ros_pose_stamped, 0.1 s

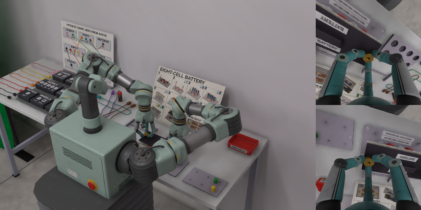R 448 -96 111, 0 0 -100, 29 96 0, 20, tips 0 -17 146, 17 9 146, -16 9 146. L 447 101 109, 0 0 -100, -88 48 0, 20, tips 0 18 146, 16 -8 145, -16 -10 146. Base. Camera -717 -860 1263, 67 51 -55, 59 -81 -3
right_pose: {position: {x: 0.4479, y: -0.0960, z: 0.1108}, orientation: {x: -0.149, y: -0.989, z: 0.001, w: 0.000}}
right_gripper: {position: 0.0201}
right_thumb: {thumb_x: 0.0000, thumb_y: -0.0172, thumb_z: 0.1456}
right_index: {index_x: 0.0167, index_y: 0.0088, index_z: 0.1463}
right_middle: {middle_x: -0.0156, middle_y: 0.0090, middle_z: 0.1458}
left_pose: {position: {x: 0.4466, y: 0.1010, z: 0.1094}, orientation: {x: 0.509, y: -0.861, z: -0.001, w: 0.001}}
left_gripper: {position: 0.0204}
left_thumb: {thumb_x: 0.0000, thumb_y: 0.0183, thumb_z: 0.1464}
left_index: {index_x: 0.0156, index_y: -0.0084, index_z: 0.1455}
left_middle: {middle_x: -0.0159, middle_y: -0.0096, middle_z: 0.1463}
base: {forward: 0.0000, left: 0.0000, turn_left: 0.000}

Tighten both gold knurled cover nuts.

right_pose: {position: {x: 0.4475, y: -0.0959, z: 0.1116}, orientation: {x: -0.027, y: -1.000, z: 0.001, w: 0.000}}
right_gripper: {position: 0.0210}
right_thumb: {thumb_x: 0.0000, thumb_y: -0.0192, thumb_z: 0.1456}
right_index: {index_x: 0.0177, index_y: 0.0098, index_z: 0.1462}
right_middle: {middle_x: -0.0166, middle_y: 0.0100, middle_z: 0.1458}
left_pose: {position: {x: 0.4465, y: 0.1013, z: 0.1111}, orientation: {x: 0.607, y: -0.795, z: -0.001, w: 0.001}}
left_gripper: {position: 0.0207}
left_thumb: {thumb_x: 0.0000, thumb_y: 0.0203, thumb_z: 0.1464}
left_index: {index_x: 0.0166, index_y: -0.0094, index_z: 0.1455}
left_middle: {middle_x: -0.0169, middle_y: -0.0105, middle_z: 0.1463}
